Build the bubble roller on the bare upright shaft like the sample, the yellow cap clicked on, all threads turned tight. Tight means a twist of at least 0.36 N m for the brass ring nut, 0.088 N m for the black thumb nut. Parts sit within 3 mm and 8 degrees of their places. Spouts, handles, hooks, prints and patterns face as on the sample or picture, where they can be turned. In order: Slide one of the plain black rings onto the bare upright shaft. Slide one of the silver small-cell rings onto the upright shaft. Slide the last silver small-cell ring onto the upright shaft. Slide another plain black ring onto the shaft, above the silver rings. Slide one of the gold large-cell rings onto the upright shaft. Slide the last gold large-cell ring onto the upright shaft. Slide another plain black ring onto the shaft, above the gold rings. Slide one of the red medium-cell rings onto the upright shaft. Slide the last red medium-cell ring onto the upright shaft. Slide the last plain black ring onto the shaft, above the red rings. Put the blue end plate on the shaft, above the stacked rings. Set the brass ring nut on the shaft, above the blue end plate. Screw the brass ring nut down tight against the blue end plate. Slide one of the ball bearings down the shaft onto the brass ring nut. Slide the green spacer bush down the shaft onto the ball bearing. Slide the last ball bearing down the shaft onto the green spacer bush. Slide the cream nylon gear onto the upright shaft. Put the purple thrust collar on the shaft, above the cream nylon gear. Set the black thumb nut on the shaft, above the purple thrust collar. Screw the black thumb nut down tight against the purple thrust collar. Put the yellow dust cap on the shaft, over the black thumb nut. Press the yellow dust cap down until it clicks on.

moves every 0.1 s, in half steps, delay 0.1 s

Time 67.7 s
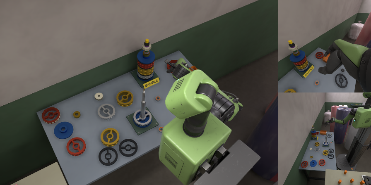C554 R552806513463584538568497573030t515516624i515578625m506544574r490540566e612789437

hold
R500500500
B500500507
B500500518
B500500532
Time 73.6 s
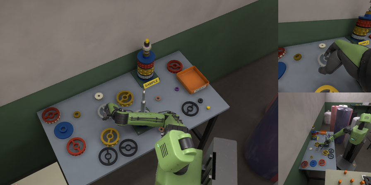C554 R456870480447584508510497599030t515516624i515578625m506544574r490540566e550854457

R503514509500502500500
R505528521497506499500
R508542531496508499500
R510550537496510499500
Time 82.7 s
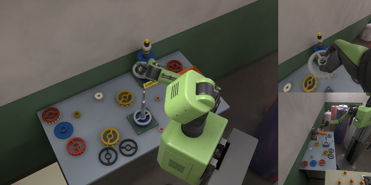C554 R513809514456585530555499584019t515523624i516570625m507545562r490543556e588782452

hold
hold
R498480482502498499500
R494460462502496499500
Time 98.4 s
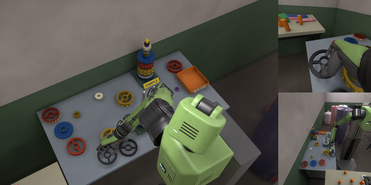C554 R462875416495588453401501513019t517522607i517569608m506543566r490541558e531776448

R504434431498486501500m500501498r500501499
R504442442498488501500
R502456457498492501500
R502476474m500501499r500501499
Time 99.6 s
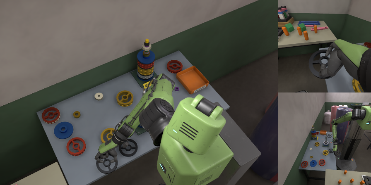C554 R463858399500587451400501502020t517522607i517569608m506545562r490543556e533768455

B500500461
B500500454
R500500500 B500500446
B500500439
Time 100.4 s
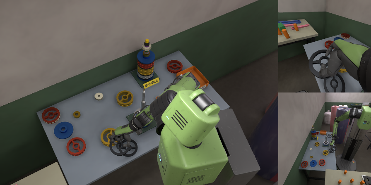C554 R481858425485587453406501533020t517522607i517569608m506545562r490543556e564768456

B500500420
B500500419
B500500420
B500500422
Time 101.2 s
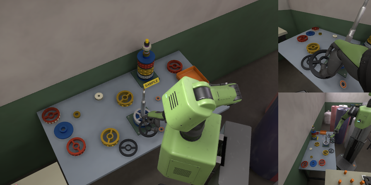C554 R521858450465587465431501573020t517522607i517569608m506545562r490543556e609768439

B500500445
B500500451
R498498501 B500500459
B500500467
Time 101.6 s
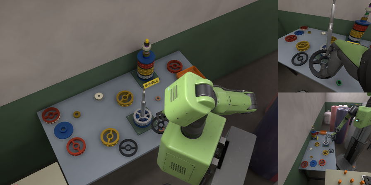C554 R538858454460587472445501583020t517522607i517569608m506545562r490543556e623768428

B500500476
B500500485
hold
hold
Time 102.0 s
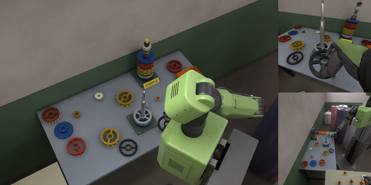C554 R546858455458587475452501588020t517522607i517569608m506545562r490543556e628768422

hold
R477482501500504500500 B500500500
R452464501497508499500
R431446502497512499500
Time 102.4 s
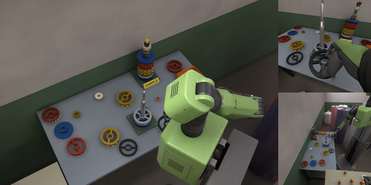C554 R544857455457587476453502588020t517522607i517569608m506545562r490543556e628768423

R423434503500514500500
R420426501500516500500
R422422501501520502500
R425420502501520504500
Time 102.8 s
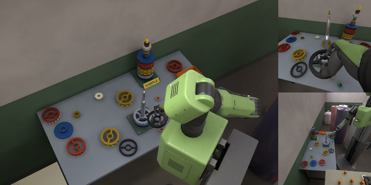C554 R528843456455587480462502593020t517522607i517569608m506545562r490543556e625772424

R427418503501520504500
R429418509501520504500
R431416515501520504500
R437414519502520506500
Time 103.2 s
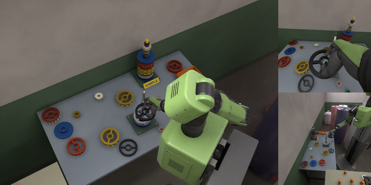C554 R512825457450586488477501597020t517522607i517569608m506545562r490543556e614784421

R446412527500520506500
R461416541499524504500
R481424555501528504500t500505497i500495499
R517450568502532499500
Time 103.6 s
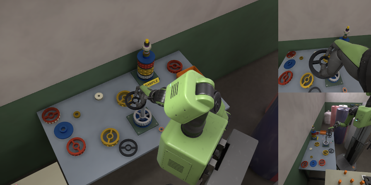C554 R500806463446584497494500600020t517522607i517569608m506545562r490543556e595794425

R548480575503534497500
R565514567501534496500
R564536552497530497500
R539550529497510499500
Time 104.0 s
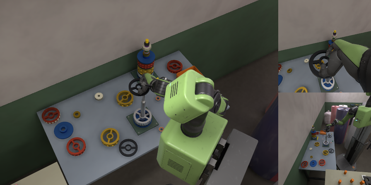C554 R508801479448585511519499598020t517523606i517570609m506545562r490543556e598786440

R512558511498490501500
R501562502498480501500
R500564500500478500500
R500566500500480500500
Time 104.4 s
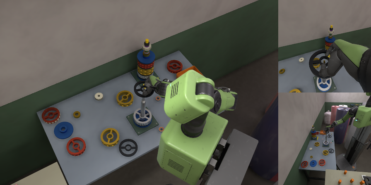C554 R513814483448585508517501599020t517523606i517570609m506545562r490543556e607780441

R500566500500482500500
R499560498500484500500
R499550498500488500500
R500530500500494500500
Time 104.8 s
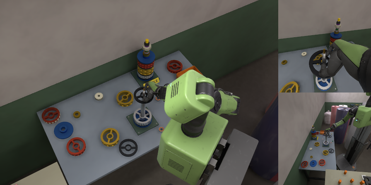C554 R512828483447585501502501600020t517523606i517570609m506545562r490543556e608782435

hold
hold
Rt500503498i501493497
R499500498
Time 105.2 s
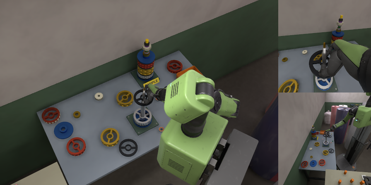C554 R513832483447585499500501600020t517523606i517570609m506545562r490543556e608783433

R499508498500498500500
R499516498500496500500
R499520498
R499520498499498498500
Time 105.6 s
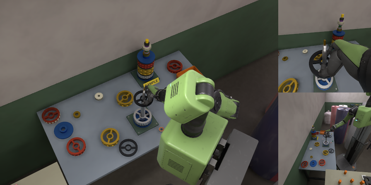C554 R512835482447585498498501600020t517523606i517570609m506545562r490543556e608784432

R499522498
R500524500500498500500
R500524500500496500500
R500520500502496499500
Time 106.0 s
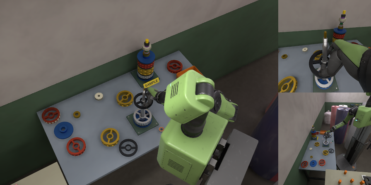C554 R512840482448585497496501600020t517523606i517570609m506545562r490543556e606787429

R500518500503496501500
R500520500503494501500
R500526500503492501500
R500530500503492501500
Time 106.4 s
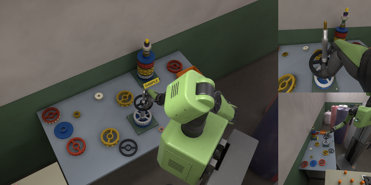C554 R512845482448585496492500600020t517523606i517570609m506545562r490543556e605788428

R500542500504492501500
R500554500504492501500
R500570500503494501500
R500580500503496501500
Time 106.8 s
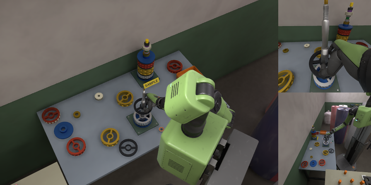C554 R512855482447585495486497599020t517523606i517570608m506545562r490543556e602791424

R500578500
R500568500
R500554500500500500500
R500542500
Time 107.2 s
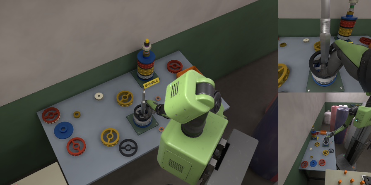C554 R512872482446584495484496599020t517523606i517570608m506545562r490543556e593797420

R500532500t498503499
R500522500
hold
R499502498
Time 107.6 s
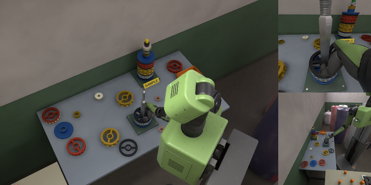C554 R512878482446584495484496599020t517523607i517570608m506545562r490543556e588799420

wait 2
Rt500502500i501496499
Rt501500500i500499500
Rt500498500i500502500
Rt500497500i500503500
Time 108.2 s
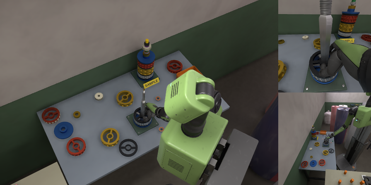C554 R512878482447584495484496599020t517523607i517570609m506545562r490543556e588799419

R500500500t499495500i499504500
Rt499496500i499504500
hold
hold
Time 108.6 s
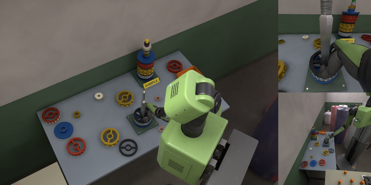C554 R512878482447584495484496599027t517518607i516574609m506545562r490543556e588799419

R501492502
R504476501
R516466503t500501500i500500499m500499504r500499504
R534466506m500498507r500497506
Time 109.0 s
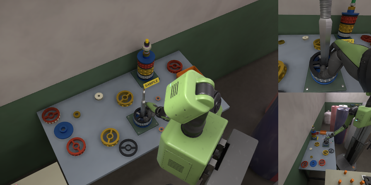C554 R513876482447584495484496599028t516517607i516576609m506545562r490543556e590798420

R554472505500498500500t500499500i500502499m500499508r500497507
R571478504500496500500t500498500m500500506r500499505
R578482488500492500500m500500505r500500504
R573482461498486501500
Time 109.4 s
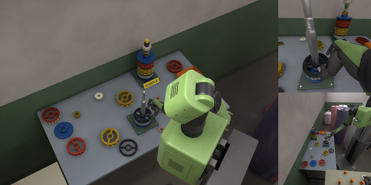C554 R524869483447585494483496599028t516517607i516577608m506544571r490540563e602792422

R569484437496482501500
R566488427494482500500
R564490426494482500500
R562490427492480501500
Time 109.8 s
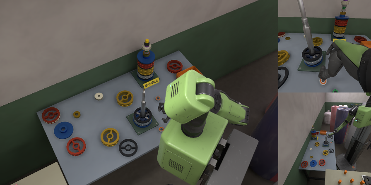C554 R540866471448584485471499596029t516516607i516578607m506543574r490540566e618780422

R556490433494484500500
R545490447494486500500
R530492465496492499500
hold
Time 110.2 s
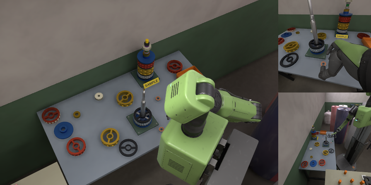C554 R551864457451583475460503591029t516516607i516578607m506543574r490540566e627771419

hold
R500500500
hold
B500500502
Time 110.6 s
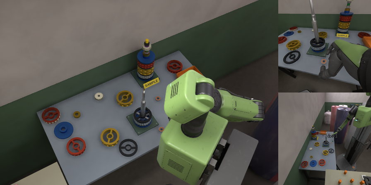C554 R553864455451583474459505591029t516516607i516578607m506543574r490540566e628770419

B500500510
B500500522
B500500535
B500500545
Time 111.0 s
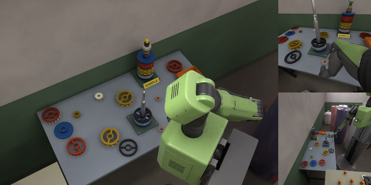C554 R550864455452583472456505590029t516516607i516578607m506543574r490540566e626770421

R498498501 B500500554
B500500562
B500500569
B500500573
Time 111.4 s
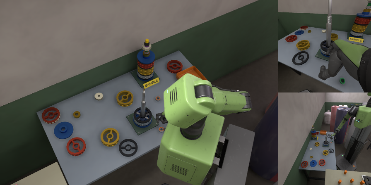C554 R534864453457583465442505581029t516516607i516578607m506543574r490540566e614770432

B500500575
B500500577
B500500577
R499500498 B500500575
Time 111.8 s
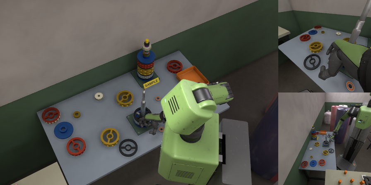C554 R512864446466583456425505566029t516516607i516578607m506543574r490540566e595770445

B500500570
B500500564
B500500556
B500500547
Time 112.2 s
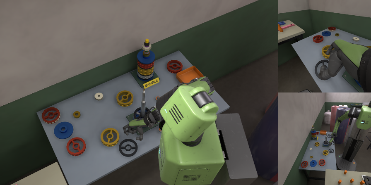C554 R494864436477583450413505548029t516516607i516578607m506543574r490540566e575770452

B500500538
B500500527
R501500502 B500500515
hold
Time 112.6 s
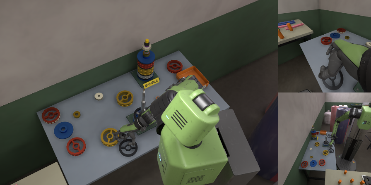C554 R484864428483583447407505538029t516516607i516578607m506543574r490540566e563770454

hold
hold
hold
hold
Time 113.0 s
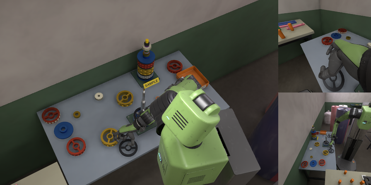C554 R484864428483583447407505537029t516516607i516578607m506543574r490540566e562770454

Ri500501501
Rt501497506i499505508
Rt501489514i498515515
Rt499480516i499522514
Rt497477509i501517507
